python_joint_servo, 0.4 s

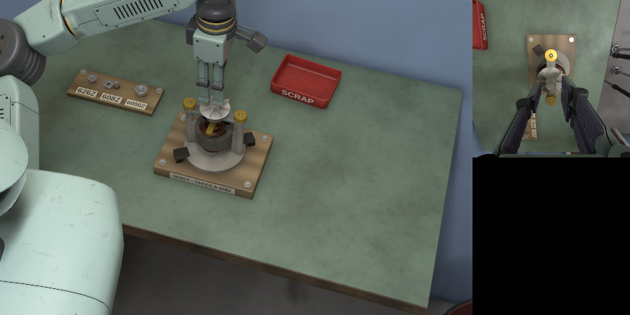R joints -18 110 68 93 68 110 20, 629 -254 204, 0 0 -100, -98 21 0, 32. Torso joints 610. Base. Camera -308 -344 1166, 63 3 -78, 8 -100 3
arm.servo_j([-0.316, 1.920, 1.180, 1.619, 1.181, 1.918, 0.341])
arm.gripper.move(0.032)
torso.move(0.610)
base.move(0.000, 0.000, 0.000)

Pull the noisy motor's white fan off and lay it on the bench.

arm.servo_j([-0.322, 1.906, 1.191, 1.640, 1.191, 1.903, 0.335])
